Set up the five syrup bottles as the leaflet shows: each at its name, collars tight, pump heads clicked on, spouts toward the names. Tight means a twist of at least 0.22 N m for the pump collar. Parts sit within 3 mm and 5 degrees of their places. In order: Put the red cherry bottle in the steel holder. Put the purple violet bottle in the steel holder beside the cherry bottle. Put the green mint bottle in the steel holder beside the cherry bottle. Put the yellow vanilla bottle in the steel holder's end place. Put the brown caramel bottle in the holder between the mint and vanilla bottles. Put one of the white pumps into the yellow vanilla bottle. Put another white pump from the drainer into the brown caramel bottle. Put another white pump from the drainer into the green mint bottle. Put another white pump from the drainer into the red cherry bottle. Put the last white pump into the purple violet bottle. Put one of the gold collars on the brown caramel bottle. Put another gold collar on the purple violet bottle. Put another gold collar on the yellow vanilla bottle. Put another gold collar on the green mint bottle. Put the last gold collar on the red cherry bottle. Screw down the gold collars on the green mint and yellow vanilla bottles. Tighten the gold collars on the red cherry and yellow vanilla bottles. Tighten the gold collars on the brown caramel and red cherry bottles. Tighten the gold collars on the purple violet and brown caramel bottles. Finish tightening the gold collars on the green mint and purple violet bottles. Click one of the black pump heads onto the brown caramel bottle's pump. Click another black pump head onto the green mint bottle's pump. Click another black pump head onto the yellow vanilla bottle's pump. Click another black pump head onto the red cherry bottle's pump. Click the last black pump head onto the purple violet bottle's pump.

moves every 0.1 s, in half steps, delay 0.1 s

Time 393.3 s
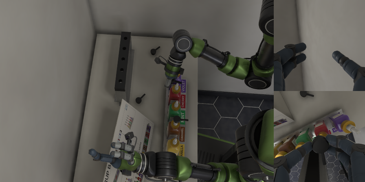C565 R534814404502600504539495592022t500480644i512520646m488519646e620784401 L475702301453412501412547503050t500534646i512467647m488467647e593783297

R535492387502462500500
R528506415500468500500
R518518445498478500500
R509522472498488500500
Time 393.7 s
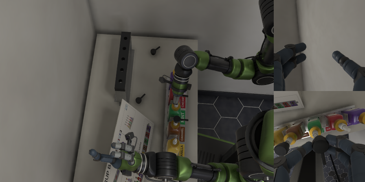C565 R538814388501600506521494598022t500480644i512520646m488519646e624783404 L475702301453412501412547503050t500534646i512467647m488467647e593783297

hold
hold
hold
Rt500522491i500480492m500479491
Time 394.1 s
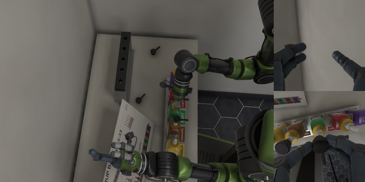C565 R539816387501600506519494598022t500480644i512520646m488519646e624783405 L475702301453412502412547503050t500534646i512467647m488467647e593783297

hold
R502500500
R504506500502498500500
R504512500504496500500
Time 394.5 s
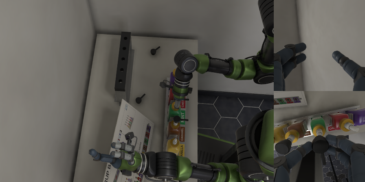C565 R539816387501600506519494598022t500480644i512520646m488519646e624783405 L475702301453412502412547503050t500534646i512467647m488467647e593783297

R504516500
R502520500504498500500
R502522500
R502522500
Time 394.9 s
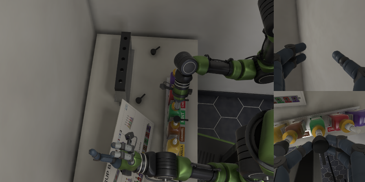C565 R539820387501600508517492598022t500480644i512520646m488519646e625783405 L475702301453412502412547503050t500534646i512467647m488467647e593783297

R502522500
R502522500
R502524500
R502524500
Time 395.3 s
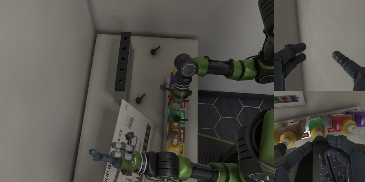C565 R539822387501600508517492598022t500480644i512520646m488519646e626783405 L475702301453412502412547503050t500534646i512467647m488467647e593783297

R502522500
hold
R502508500t500524490i500482494m500481493
R502502500
R502496500
R502492500
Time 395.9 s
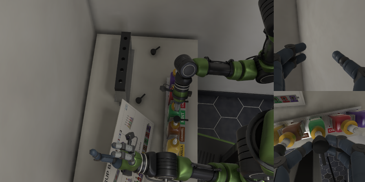C565 R539823387501600508517492598022t500480644i512520646m488519646e626783405 L475702301453412501412547503050t500534646i512467647m488467647e593783297

hold
hold
R502494500
hold
